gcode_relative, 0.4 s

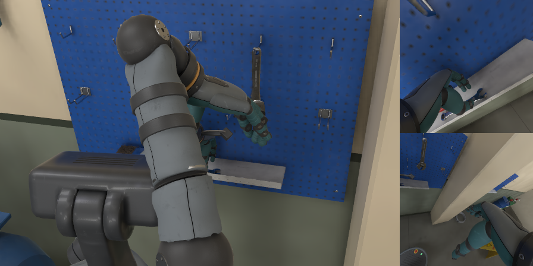R 261 53 453, 0 0 -100, 100 0 0, 96, tips 15 -12 123, 21 106 124, 4 106 125, -13 107 122, -28 104 102. L 476 526 34, 1 1 -100, -71 -71 -1, 26, tips 15 -27 124, 24 -67 126, 7 -68 125, -10 -40 66, -21 -39 59. Camera -10 -442 842, 36 75 -54, 88 -47 -6

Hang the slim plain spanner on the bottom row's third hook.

T2 G91 G1 X1.3 Y1.0 Z-15.0 A-0.6 B0.2 C0.0 S21.3
T2 M100 (thumb) 0.2 -2.9 -0.1
T2 M100 (index) 0.0 3.9 0.0
T2 M100 (middle) 0.0 3.2 -0.1
